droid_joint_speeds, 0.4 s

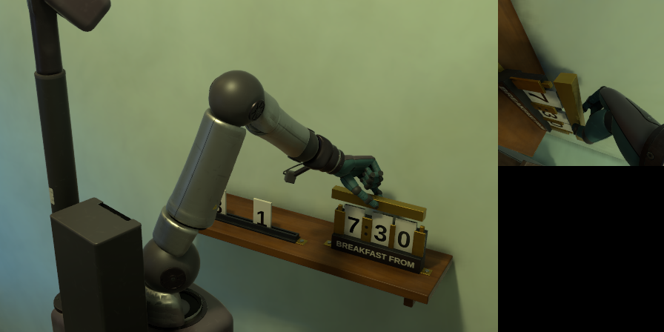R joints 34 22 42 109 83 -39 -135, 592 -106 154, 17 -72 -67, 97 23 0, 8, tips 15 30 124, 15 62 125, 7 45 63, -10 43 56, -22 42 51. Torso joints 743. Camera -673 -927 935, 65 63 -43, 70 -71 0

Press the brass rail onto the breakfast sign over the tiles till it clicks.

[0.02, 0.01, -0.01, 0.01, -0.03, 0.04, 0.01, 1.00, 0.000, 0.000, 0.000, 0.000, 0.000, 0.000, 0.000, 0.000, 0.000, 0.000, 0.000, 0.000, 0.000, 0.000, 0.000, 0.000]
